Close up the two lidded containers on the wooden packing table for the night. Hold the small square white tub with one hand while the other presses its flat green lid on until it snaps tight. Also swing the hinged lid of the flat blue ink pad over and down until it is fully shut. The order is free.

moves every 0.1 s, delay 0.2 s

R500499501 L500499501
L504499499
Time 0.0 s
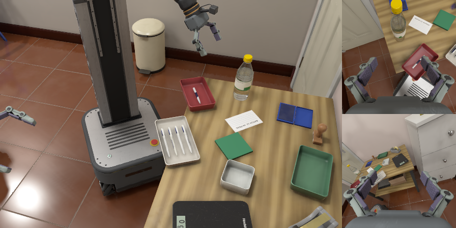C545 R414638362593528477467539414106e361595451 L536661502551581472446504416106e497577590

L511499495500499501500
L522498488
L533497482500498502500
L543496476500497502500
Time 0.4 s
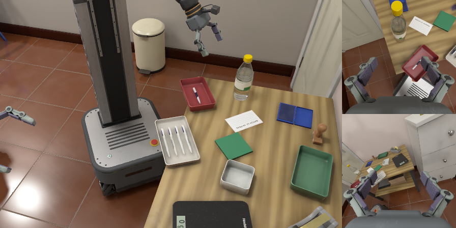C545 R414638362593528477467540414106e361595451 L538661501551582472447504415106e500577589

L550495473501496502500
L554494470501496502500
L555494470501496503500
L555493470501496503500
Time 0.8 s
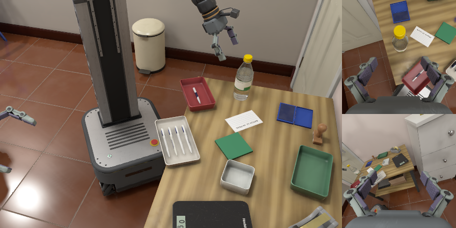C545 R414638362593528477467540414106e361595451 L557660491549583475450503413106e528577578

L555493470500497502500
L555493470500497502500
L554494470500497502500
L554494469500496503500
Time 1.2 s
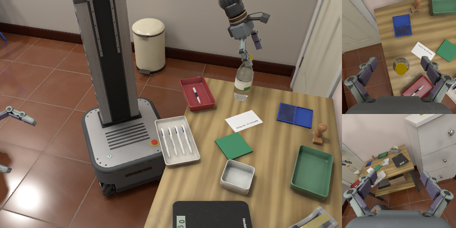C545 R414638362593528477467540414106e361595452 L575658481547585478454502411106e539577569

L554495469500496502500
L554495469500497502500
L553495469501497502500
L553495469501497502500
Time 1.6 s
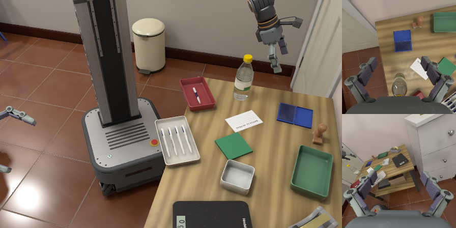C545 R414638362593528477467540414106e361595452 L596656470545587480458501409106e541584556

L553495469500497502500
L549496471500497502500
L543496474500497501500
L533497479501498501500
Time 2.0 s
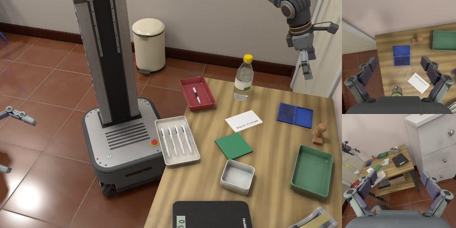C545 R414638362593528477467540414106e361595452 L616655458542589483462500407106e543590535

L523497485
L512498491
L503499496500500499500
hold
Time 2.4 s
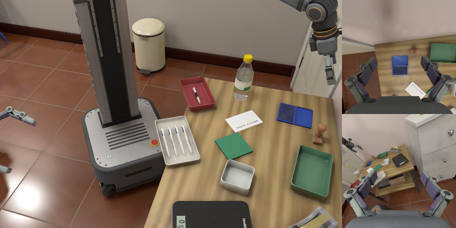C545 R414638362593528477467540414106e360595452 L629654451540590485465500406106e546585512

hold
hold
hold
hold
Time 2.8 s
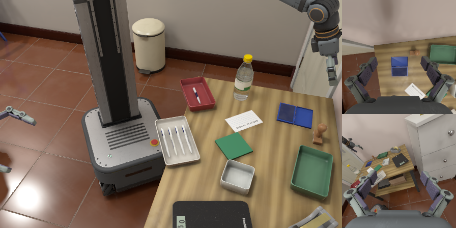C545 R414638362593528477467540414106e360595452 L629654451541590484465500406106e546585512

hold
L498498502
hold
L499498502
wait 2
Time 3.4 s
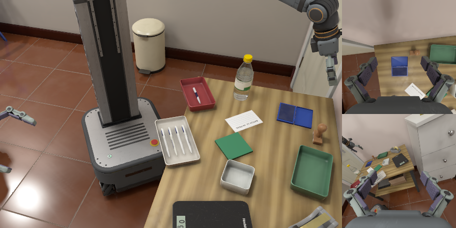C545 R414638362593528477467540414106e361595452 L629654451541590484465500406106e546585512

hold
R499500501 L499500501
R499505501e502506499 L499505501e500505498
R500511501e501513499 L499511501e500512498
R500518501e501520499 L499518501e500520498
R500524501e502523498 L499523501e500523497
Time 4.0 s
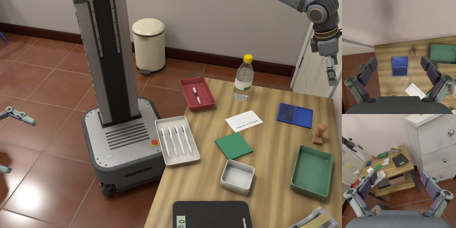C545 R414638362593528477467539414106e361595452 L629654451541590484465500406106e546586512

R499529501e505525496 L499529501e499524494
R499528501e504525497 L499528501e499524495
R499525501e503524498 L499525500e500524496
R500523501e502524498 L499522500e500523497
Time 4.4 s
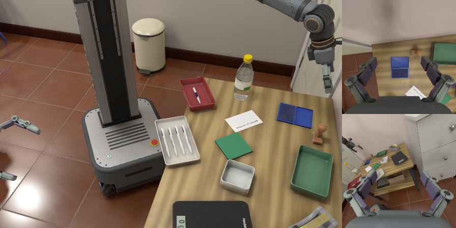C545 R414647362593528477467540414106e361603451 L629663451541590485465500406106e546594512

R499522501e501523499 L499521501e500523498
R499522501e502524498 L499522501e500523498
R499523501e502524498 L500523501e500523497
R500523501e501524499 L500522501e500523498
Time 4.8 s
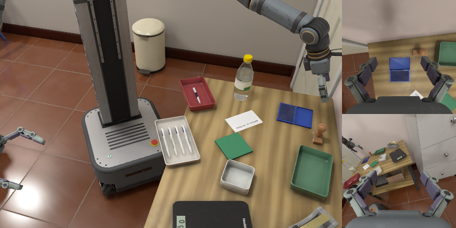C545 R414657362593528477467540414106e362612451 L629672451541590485465500406106e545602512

R500523501e501524499 L499522501e500524498
R500522501e501524499 L499522501e500524498
R499522501e501524499 L499522501e500524498
R499523500e501524498 L499522501e500524497
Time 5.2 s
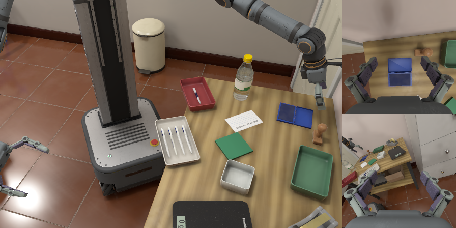C545 R414666362593528477467540414106e362623451 L629682451541590485465500406106e545613512

R499524500e502524498 L499523500e500524497
R500523501e502524499 L499523501e500524497
R500523501e501524499 L499523501e500523497
R500520501e499524500 L500519501e500523499
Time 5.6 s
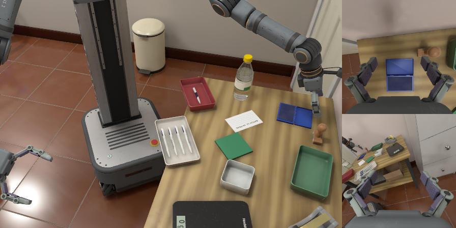C545 R414674362593528477467540414106e362630451 L629690451541590485465500406106e545620512

R499515501e497522501 L500514501e501522501
R499507501e498514501 L500507501e501514501
L499502501
hold
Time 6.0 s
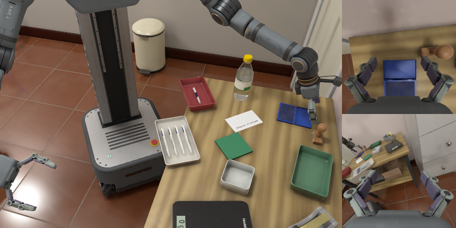C545 R414682362593528477467540414106e360640452 L629698451541590484465500406106e546630512

hold
hold
L498503501
L496507502500500501500
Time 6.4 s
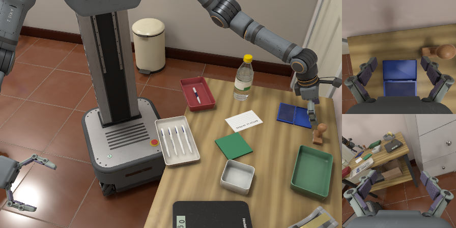C545 R414683362593528477467540414106e360640452 L629698451541590484465500406106e546630512

L496511502
L497512501501500501500
L500510500
L501506499500500501500
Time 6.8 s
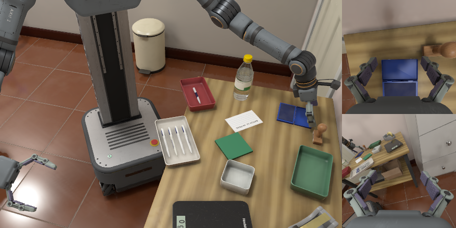C545 R414683362593528477467540414106e360640452 L628702451540590485465500406106e545630511

L502502500
hold
hold
L499499501
